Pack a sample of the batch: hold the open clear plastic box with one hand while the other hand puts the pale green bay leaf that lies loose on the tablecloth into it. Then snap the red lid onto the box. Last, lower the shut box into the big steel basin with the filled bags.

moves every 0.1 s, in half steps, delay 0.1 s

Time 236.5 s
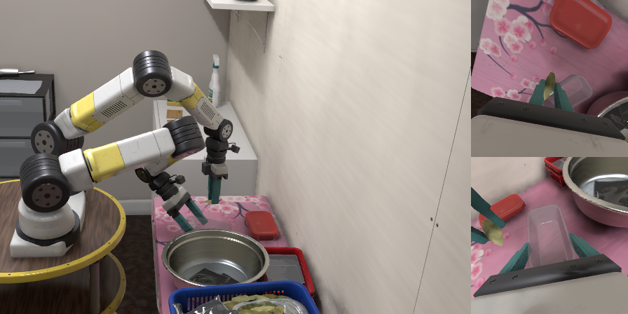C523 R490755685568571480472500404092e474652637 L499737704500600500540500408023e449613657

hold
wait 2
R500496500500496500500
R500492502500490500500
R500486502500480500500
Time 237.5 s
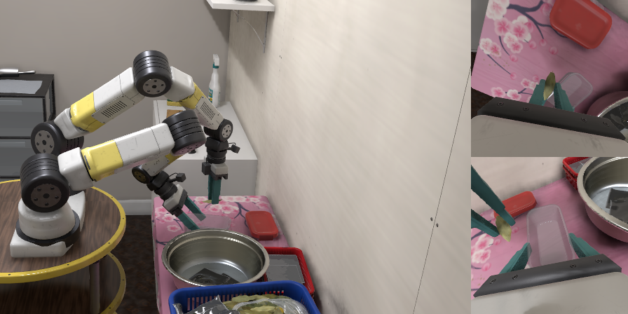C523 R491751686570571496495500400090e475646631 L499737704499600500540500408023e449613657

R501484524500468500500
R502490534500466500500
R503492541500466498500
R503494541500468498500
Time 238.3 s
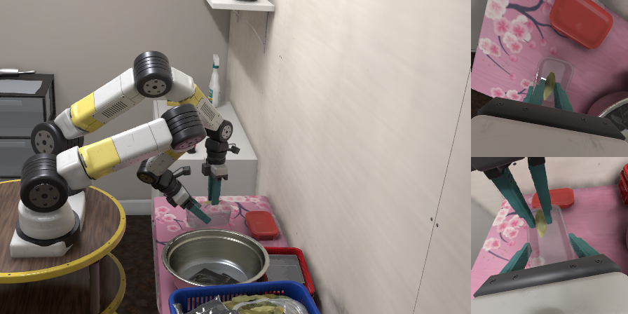C523 R492748700565571528539500408090e475639624 L499738704499600500540500408023e449614657

L498544498
L498550498
L498550500
L498542500
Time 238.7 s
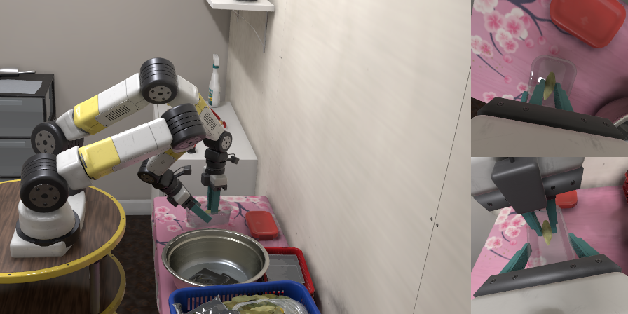C523 R492748701565571528540500408090e475639624 L499748704499600500540500408023e453619659

L498530500
L500518498
L498510500500500498513
L498504500
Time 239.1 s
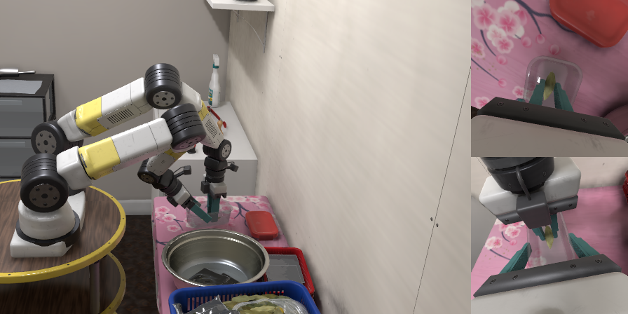C523 R492748701565571528540500408090e475639624 L499755704500600500540500408023e456623660

hold
hold
hold
hold
R500504498 L498486498
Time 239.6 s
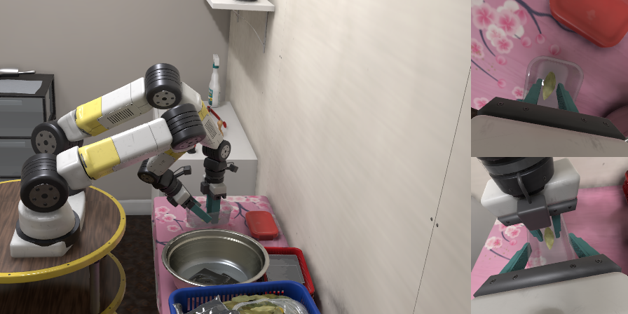C523 R492748701565571528540500408090e475639624 L499755704500600500540500408036e457623661

R500514498 L498472500
R498524500 L498452500
R498528502 L497438506
R498524500 L497432520503498492500
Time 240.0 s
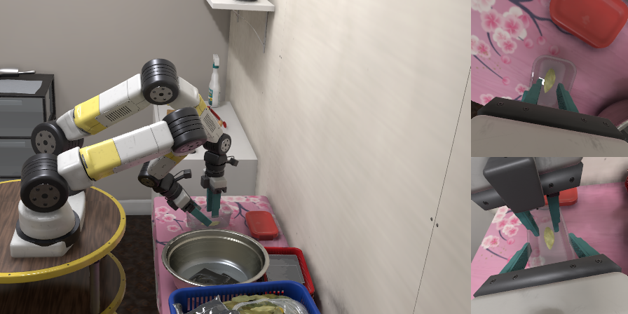C523 R492752701565571528540500408090e475642624 L499748704500600500540500408036e454619660

R498518498500498500520 L495434538506498487500
L495438558509500479500
L496444574514500474500
R498500500 L506444577514498472500
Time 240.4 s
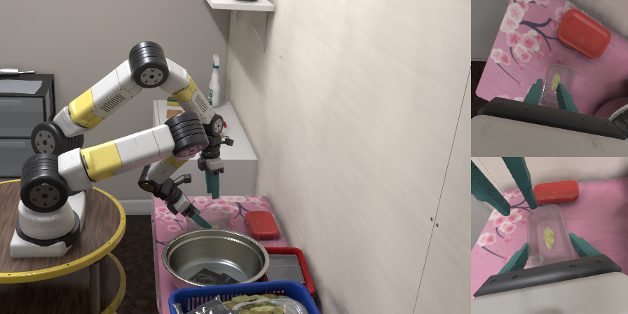C523 R492755701564571529541500409105e476645625 L499734715513599505541500409036e446608663

R496498499 L519442571514498470500
R492488497 L536440563514500470500
R485472494 L553438555514500470500
R477454489 L562436552514498470500
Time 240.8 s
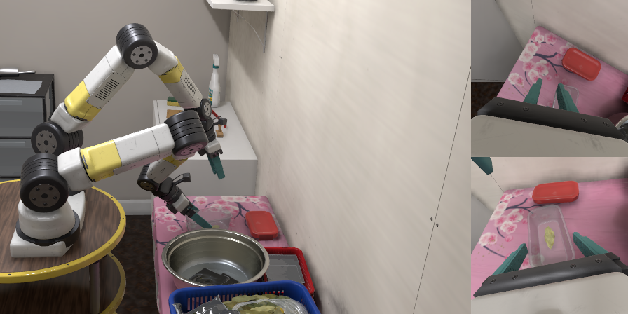C523 R491753701564571529541500409110e476645625 L505721730535592515541500409036e435598674

R477440487500498500500 L562436550514498470500
R491438491500490500500e489450460 L561438546514498472500
R514446498500480500500 L557442542514500474500
R539460507500472500500 L543454530509500479500
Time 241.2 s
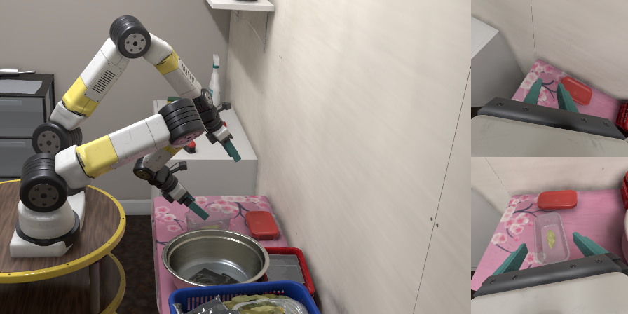C523 R488741699563571533546500411110e473635620 L519708741553581525542500409036e429594685

R556472515500466500500 L525468521506500485500
R566484517500462500500 L513482508
R570494517500460500500 L502490502
R571500515502460500500
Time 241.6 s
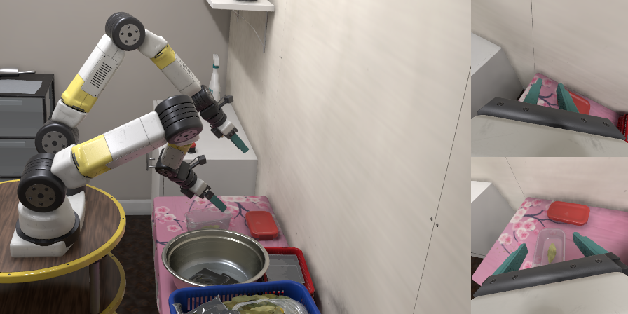C523 R501736702552571547567500426110e473628607 L524702745560575528542500409036e423593698

R571506515502462500500
R571508515502462500500
R569508515502462500500
R569506515500462500500
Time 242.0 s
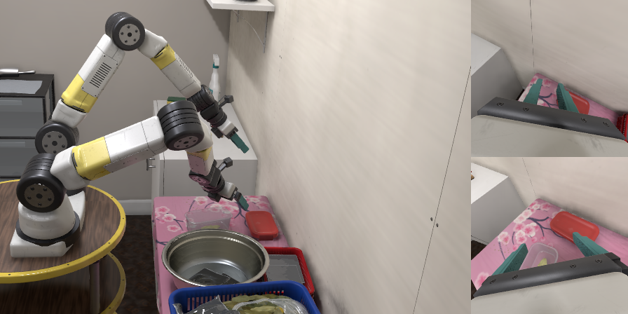C523 R517738706536571561586500449110e474630602 L524702745560575528542500409036e423593698

R566506517500460498500
R561510514502460500500
R553516511502462500500
R543522510500462500500
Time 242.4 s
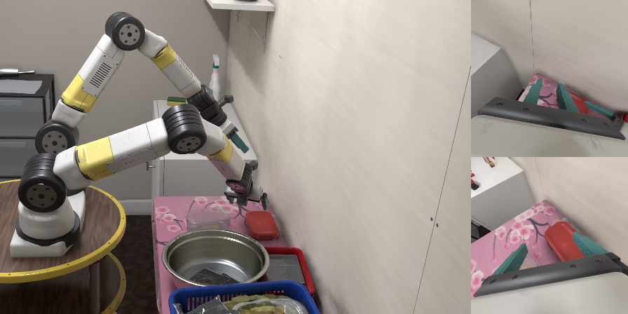C523 R532740710516571569597500477110e476635609 L524702745560575528542500409036e423593698

R533528506500462500500
R528530504500464500500
R524530503500468498500
R518522502502476498500
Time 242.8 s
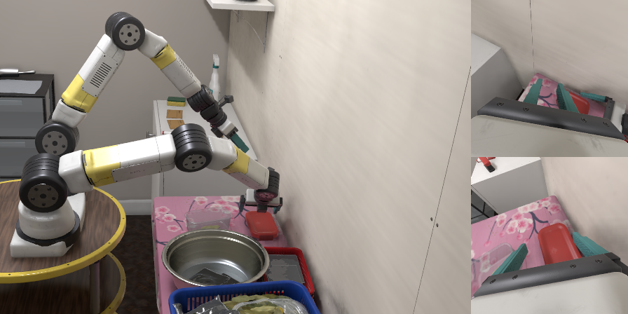C523 R540747711496571570600500505110e480652617 L524702745560575528542500409036e423593698

R510514501502484500500
hold
hold
hold
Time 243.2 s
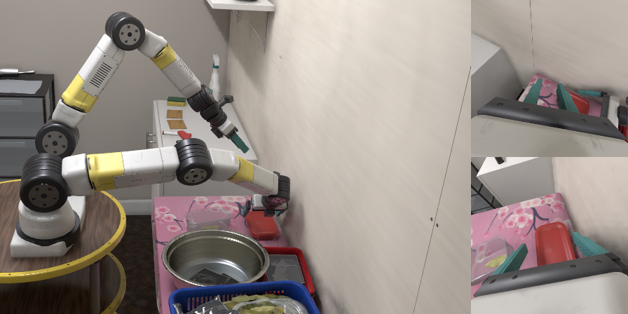C523 R542750712489571570599501516110e481664622 L524702745560575528542500409036e423592698

hold
R500502498
R502508498
R504516501
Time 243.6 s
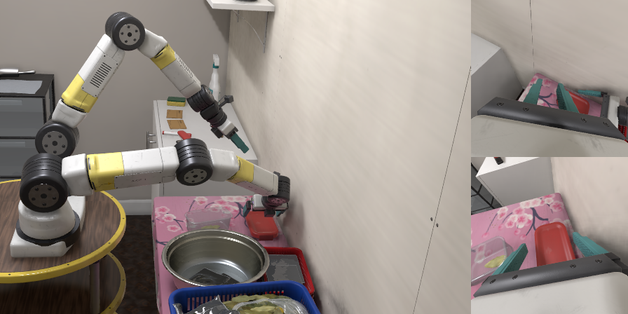C523 R543750712489571570599500515110e482664622 L524702745560575528542500409036e423593698

R504522501
R502526500500500498500
R500524500
R496524499
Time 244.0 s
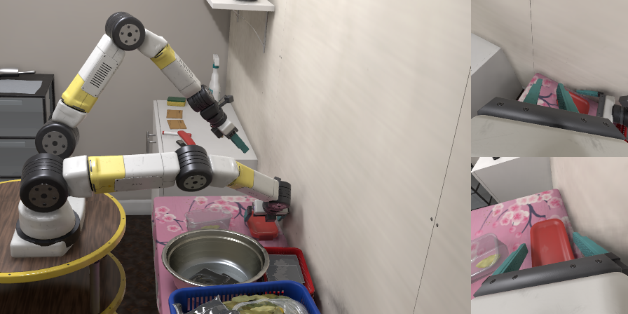C523 R544756712489571570599500515110e482670624 L524702745560575528542500409036e423593698

R496522498
R498516498500500500500
R498510498
hold
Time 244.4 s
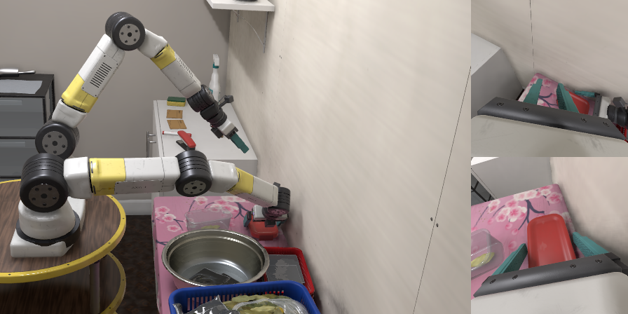C523 R544760712489571570599500516110e482674624 L524702745560575528542500409036e423593698

hold
R498498498500500500491
hold
R496498499
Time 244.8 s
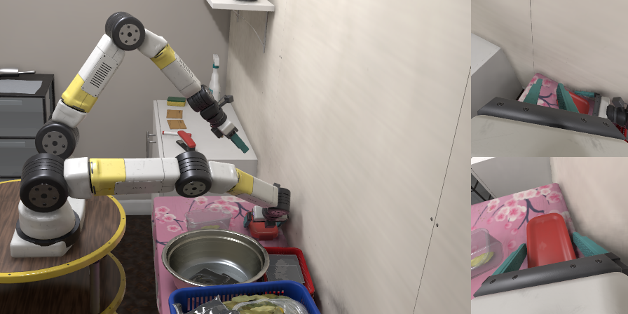C523 R544761712489571570599500516110e482675625 L524702745560575528542500409036e423593698

hold
hold
R496496498500500500491
hold
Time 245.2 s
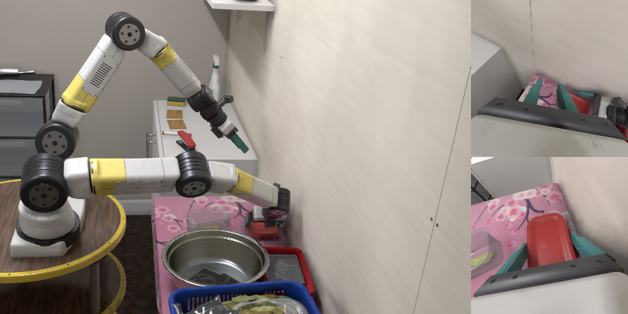C523 R544761712489571570599500516097e481675625 L524702745560575528542500409036e423593698

R498498498500500500491
hold
hold
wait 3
R496496498
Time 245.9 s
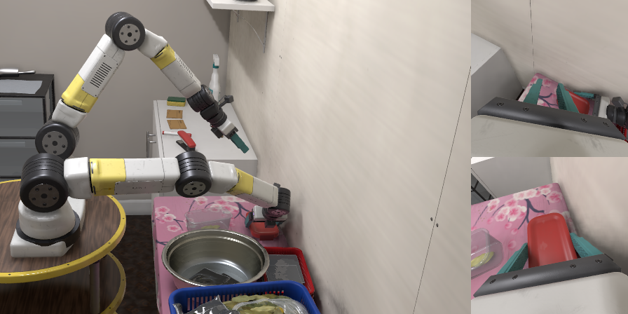C523 R544761712489571570599500516097e481675625 L524702745560575528542500409036e423593698

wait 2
R496498499
hold
R496496498
R494490497
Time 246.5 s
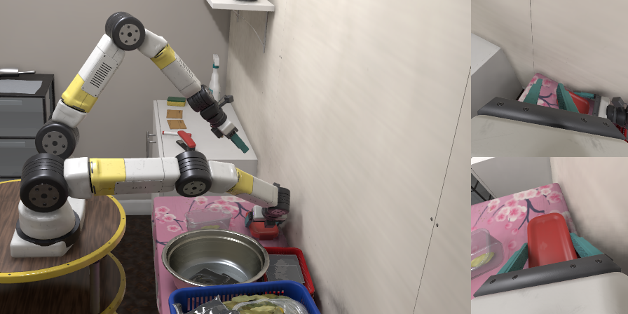C523 R544761712489571570599500516097e481675625 L524702745560575528542500409036e423593698

R492482497
R486468496500504500500
R482458496498510498500
R476452495498518498500
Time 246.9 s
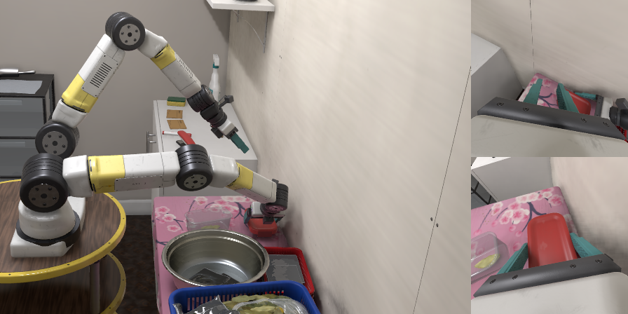C523 R542756712491571570599500513097e482669623 L524702745560575528542500409036e423593698

R472450494498526500500
R471452494496532499500
R467454494496536498500
R463462493496536498500
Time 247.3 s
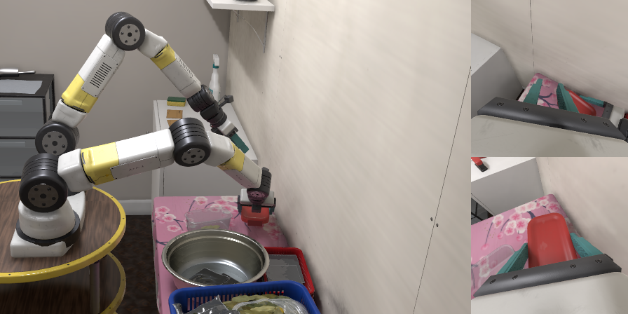C523 R536746711507572569600499492097e479647616 L524702745560575528542500409036e423593698

R459472493496534499500
R452484494494534499500
R446492493494536497500
R444498493496536498500
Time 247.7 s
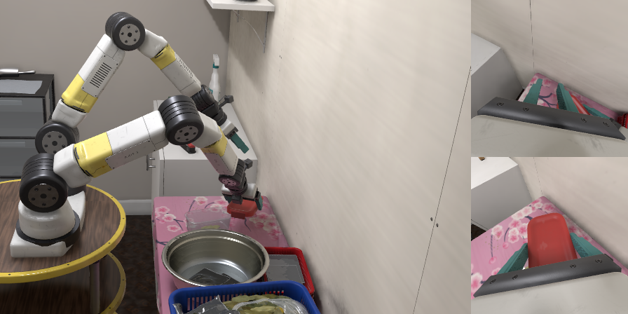C523 R527741710526574562594496465097e473631614 L524702745560575528542500409036e423593698

R445500491496536498500e484476514
R445498491496536498500
R444496493496536498500
R445498491496536499500
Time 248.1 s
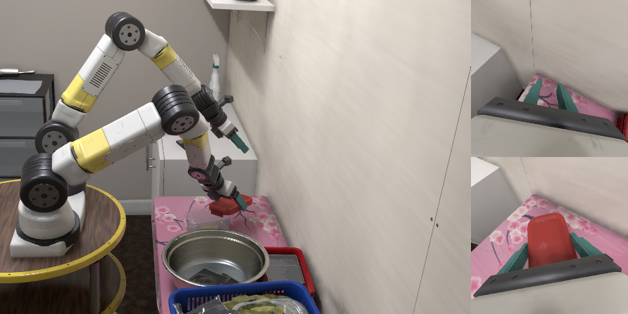C523 R515741708543575550580494441097e469625616 L524702745560575528542500409036e423593698

R445500491494536497500
R445500489494536497500
R449500489494536497500
R463502491496536498500
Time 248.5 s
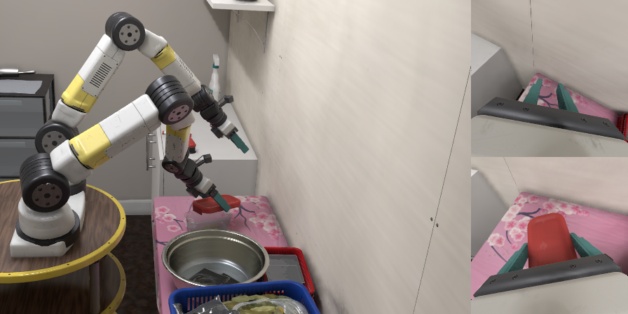C523 R503741706556576534561490421097e464621625 L524702745560575528542500409036e423593698

R475506493496532498500
R487506494496524499500
R493506495498516500500 L498498498
hold
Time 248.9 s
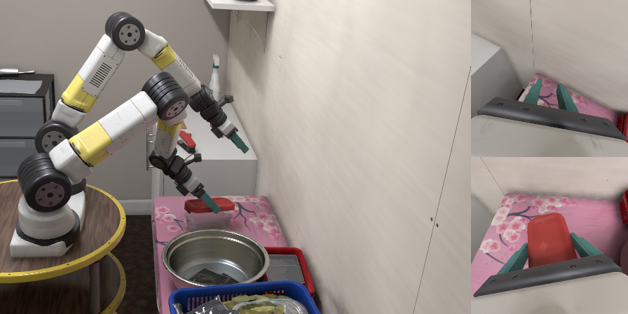C523 R498742705562576519543487410097e461622636 L524702745560575528542500409036e423593698

hold
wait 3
R500498500
R502500500
hold
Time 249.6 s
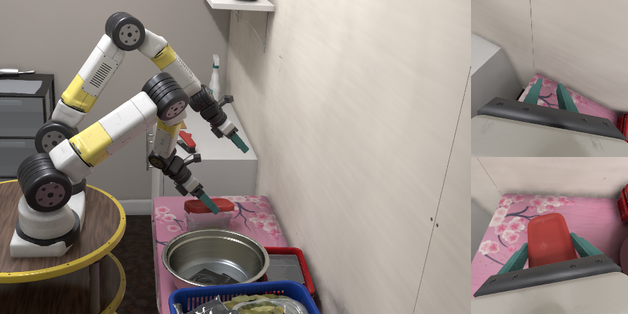C523 R498743705563576518541487410097e461623637 L524702745560575528542500409036e423593697

hold
hold
R499506496500502498500
R499514496502502498500
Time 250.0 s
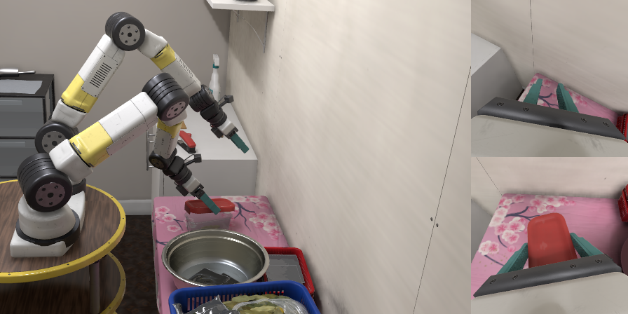C523 R498743705563576518541487410097e461623637 L524702745560575528542500409036e423593697

R498514498
R498510498
R494504497
R491500495
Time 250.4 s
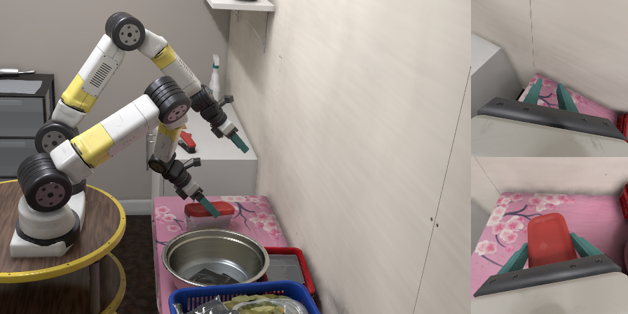C523 R498746705563575518540488409097e462626638 L524702745560575528542500409036e423593697

R491498495
R491500495500500498500
R493502495503500494500
R495506495503500492500
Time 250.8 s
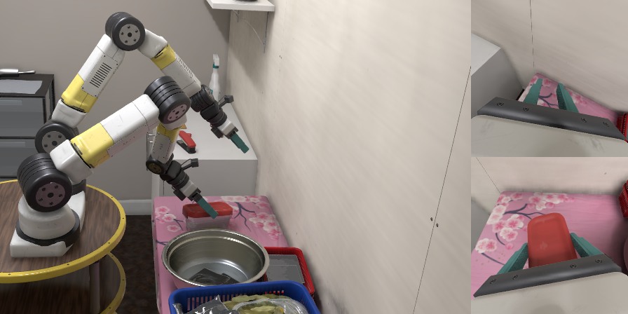C523 R497746704564574518540488409097e462626638 L524702745560575528542500409036e423593697

R496508498503500492500
R498506498503500492500
R501502494503498494500
R501500490
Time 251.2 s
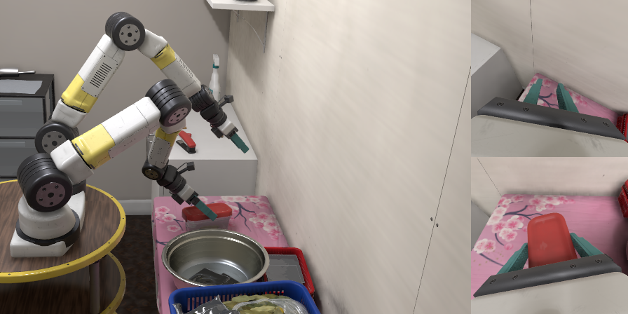C523 R496748704568570520540488409097e462628640 L524702745560575528542500409036e423593697

R502498488502500500500
R501498490
R501500492506500503500
R501504494511500506500
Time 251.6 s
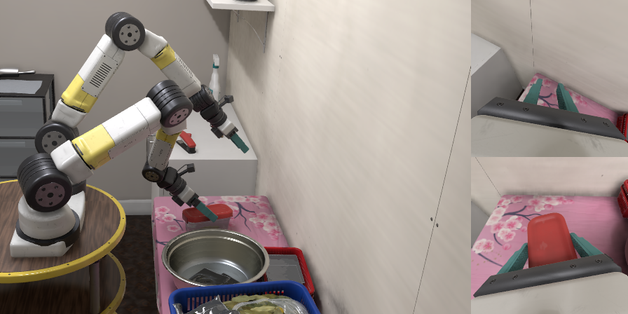C523 R497748702568570521540489409097e463629639 L524702745560575528542500409036e423593697

R499508494515500506500
R499512496513500506500
R502514498508500503500
R502514500
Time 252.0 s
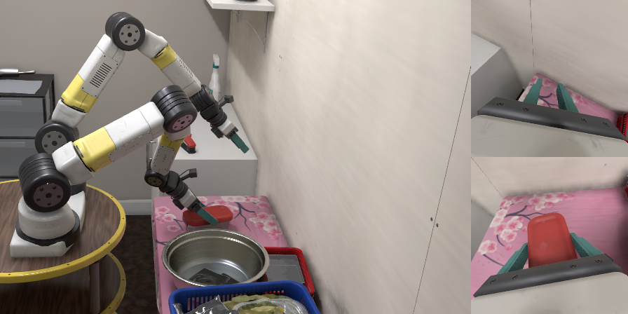C523 R497750701565571528540500408097e467630633 L524702745560575528542500409036e423593697

R502516500
R504522501
R506524501
R506524501
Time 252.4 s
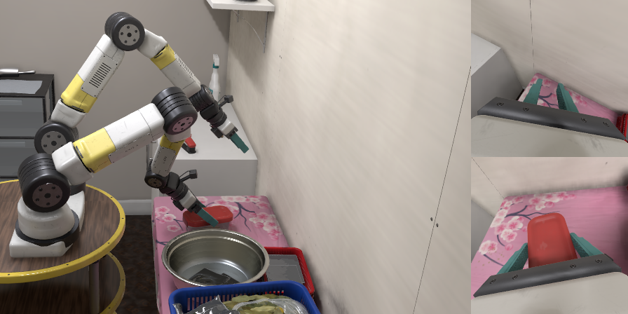C523 R497751701565570529541500409097e468632633 L524702745560575528542500409036e423593697

hold
R506522501
R502508498
R498490498
R498472498
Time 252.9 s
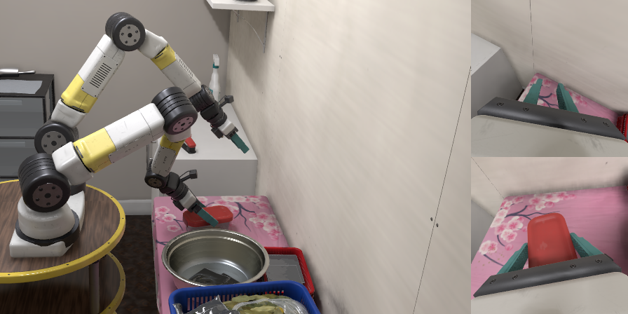C523 R497751701565570529540500409097e468631633 L524703745560575528542500409036e423593697

R496456498
R496454498
R498458498
R498474498
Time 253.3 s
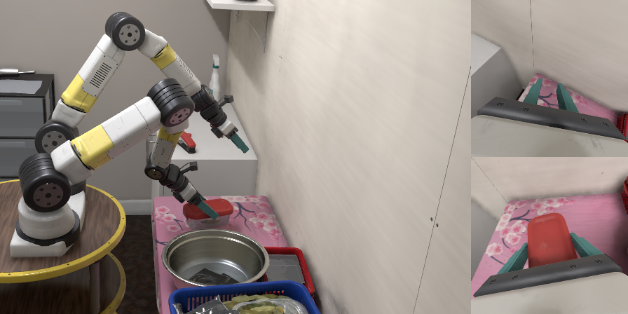C523 R497742701565570529540500409097e465625631 L524702745560575528542500409036e423593697

hold
hold
R499482494
R500462488
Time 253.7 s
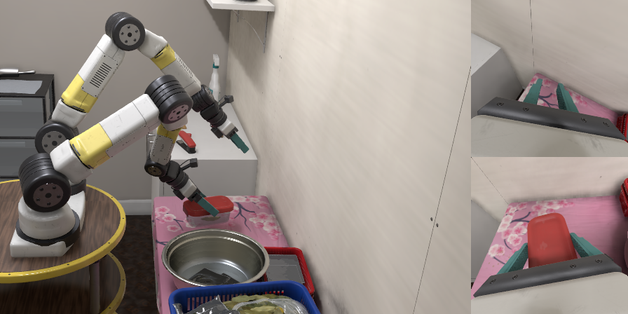C523 R497740701565571529540500408097e463622630 L524702745560575528542500409036e423593697

R501438476
R503422464
R505426444
R506442426
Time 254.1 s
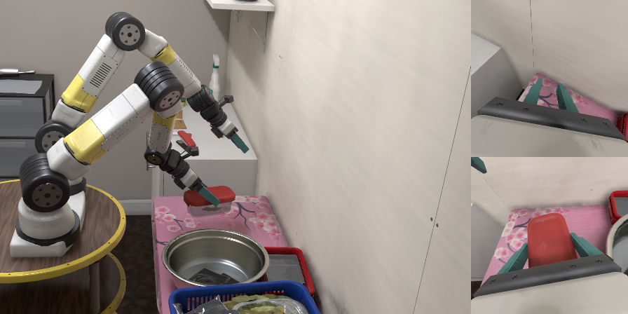C523 R498728697565570529541500409097e458612622 L524702745560575528542500409036e423593697

R508464410
R509484396
R510494390
R510498388
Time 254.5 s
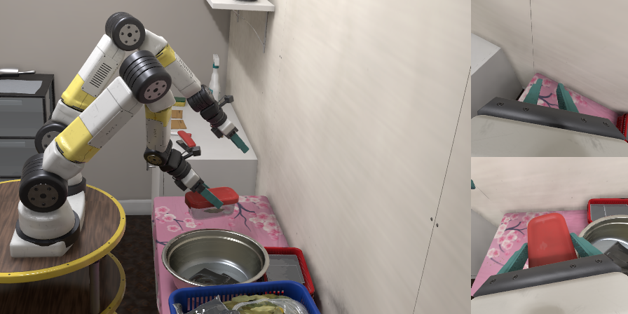C523 R500720674565570529541500409097e451601606 L524702745560575528542500409036e423593697

R510500390
R510498390
R510498390
R510500390
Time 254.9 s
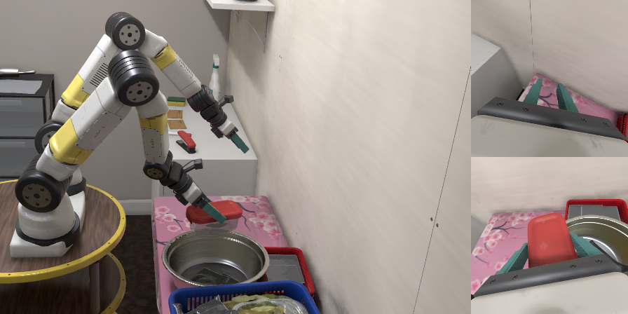C523 R503720650565570529541500409097e446597588 L524702745560575528542500409036e423593697

R509512396
R508528406
R507550428
R505570448e555564453
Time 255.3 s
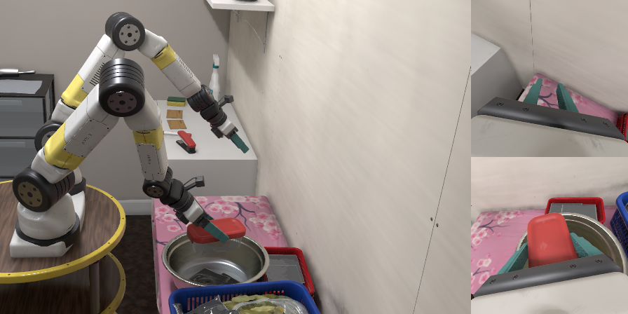C523 R505723631565570529541500409097e442599572 L524702745560575528542500409036e423593697

R502580470
R498578488
R497566496
R498550500
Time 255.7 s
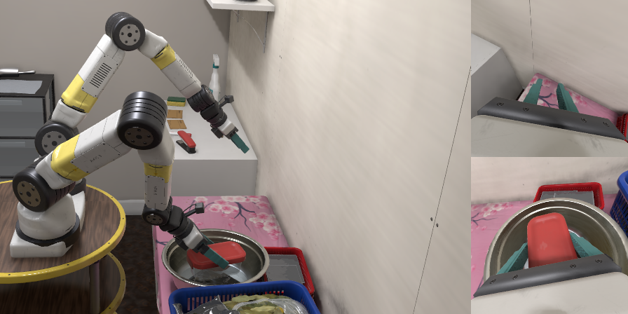C523 R506742623565570529540500409097e455614563 L524702745560575528542500409036e423593697

R498530500
R498514500500500500513
R498506500
hold
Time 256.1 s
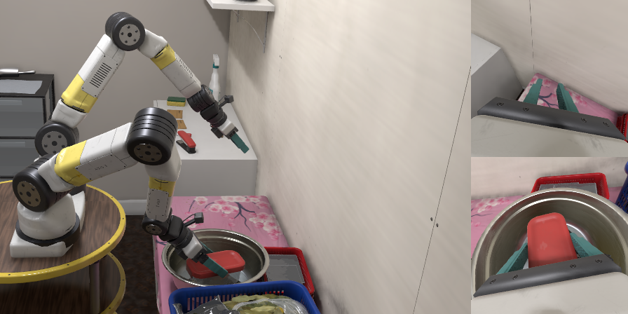C523 R506748623565570529540500409097e461623561 L524702745560575528542500409036e423593697

hold
hold
hold
hold
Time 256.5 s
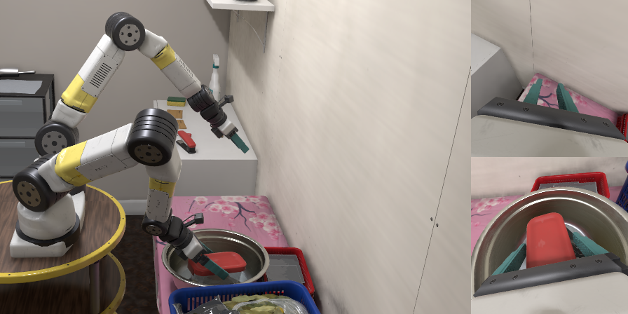C523 R506748623565570529540500409110e461623561 L524702745560575528542500409036e423593697

hold
hold
hold
hold
hold
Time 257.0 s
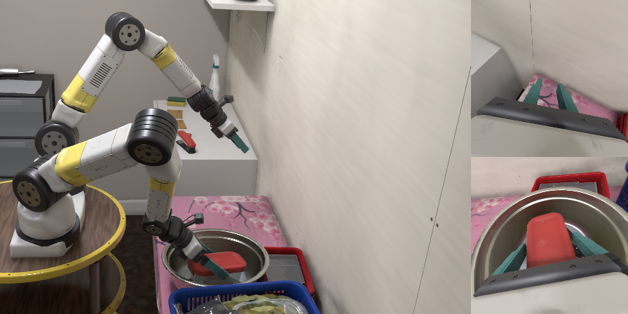C523 R506748623565570529540500409110e461623561 L524702745560575528542500409036e423593697

hold
hold
hold
hold
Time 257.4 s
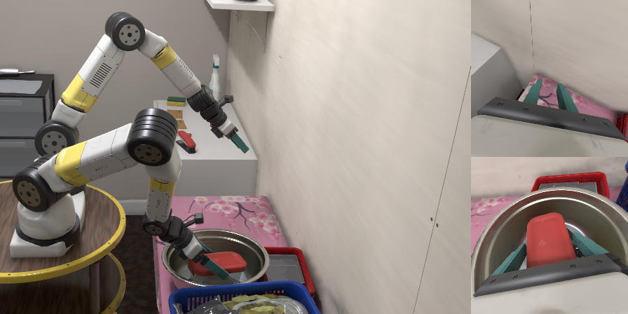C523 R506748623565570529540500409110e461623561 L524702745560575528542500409036e423593697

hold
hold
hold
hold
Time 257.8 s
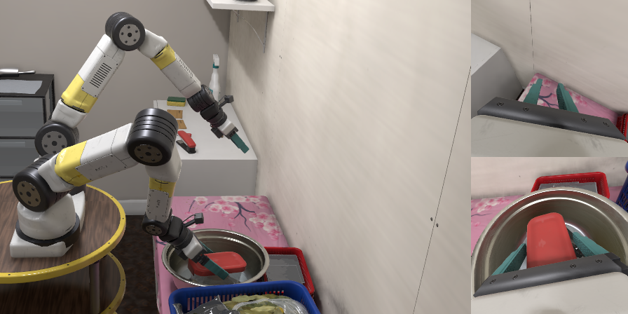C523 R506748623565570529540500409110e461623561 L524702745560575528542500409036e423593697

hold
hold
hold
hold
hold
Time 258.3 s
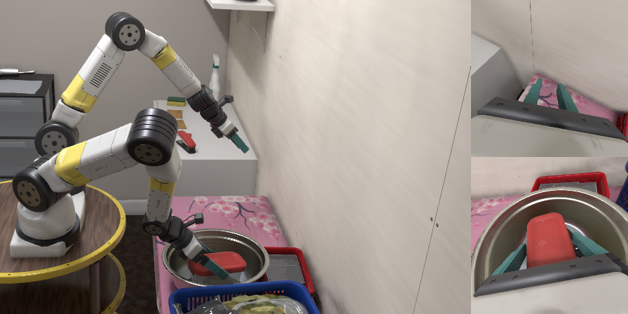C523 R506748623565570529540500409110e461623561 L524702745560575528542500409036e423593697

hold
hold
hold
hold
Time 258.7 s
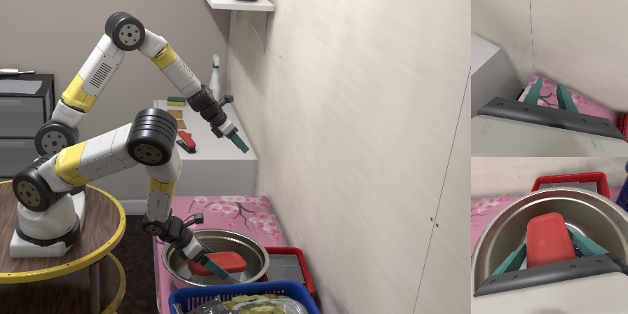C523 R506748623565570529540500409110e461623561 L524702745560575528542500409036e423593697

hold
hold
hold
hold
